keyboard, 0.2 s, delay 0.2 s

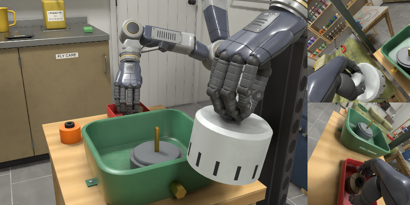R -57 371 908, 0 100 0, -1 0 -100, 61, tips 15 9 124, 21 85 125, 4 85 125, -12 85 122, -28 88 109. L 122 175 436, 0 100 0, 94 0 34, 23, tips 14 -29 123, 21 -66 125, 4 -68 125, -12 -62 122, -28 -64 110. Base. Camera 415, 0 36 93, 100 0 0

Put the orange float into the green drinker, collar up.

R> a10 r26 s7 e3 z10 little 0 1 0 L> x15
